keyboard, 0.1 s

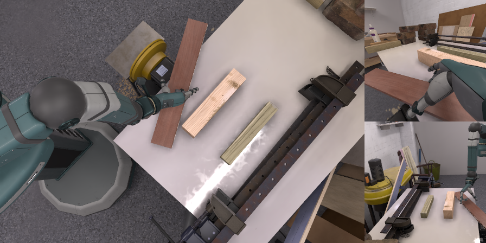R -9 1026 285, 17 71 69, 97 -1 -23, 79, tips 15 -12 123, 17 115 119, 5 49 95. Camera 1914, 0 99 15, 100 0 0

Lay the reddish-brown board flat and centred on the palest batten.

> x7
